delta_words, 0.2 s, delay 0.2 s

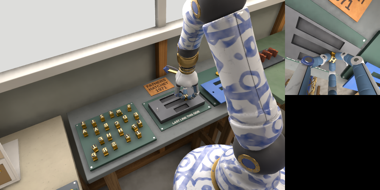R 147 630 635, 6 100 7, 89 -9 45, 15, tips 0 -13 146, 14 8 147, -14 8 147. Base. Camera 665, -4 69 72, 100 6 0

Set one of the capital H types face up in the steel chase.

R down 3 away 1 tipnear 2 tipright 1 close 15t500501499i496499498m504499498 B500500500
